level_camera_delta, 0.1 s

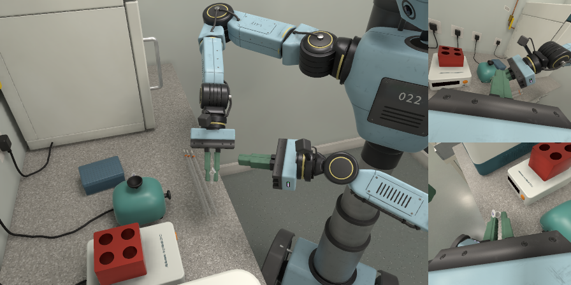R -7 608 592, -3 70 -71, -100 -1 2, 9. L 68 523 562, -95 13 27, 25 -13 96, 0. Camera 770, 0 64 77, 100 0 0

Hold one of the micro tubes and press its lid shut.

R507498496500496500495 L496503501500500500500
